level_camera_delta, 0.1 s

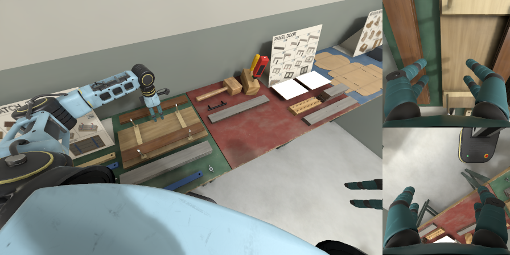R 439 327 6, 0 100 0, -96 0 27, 112, tips 19 -66 131, 19 66 131, -19 66 131, -19 -66 131. L -185 531 425, 0 100 -1, 41 -1 -91, 71, tips 19 44 131, 19 -44 131, -19 -43 131, -19 44 131. Base. Head 16 58. Camera 618, 0 85 53, 100 0 0

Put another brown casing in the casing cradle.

R500500500500500500500i500500500r500500500 L475496560502500500501t500500500i500500500m500500500r500500500 B500500500
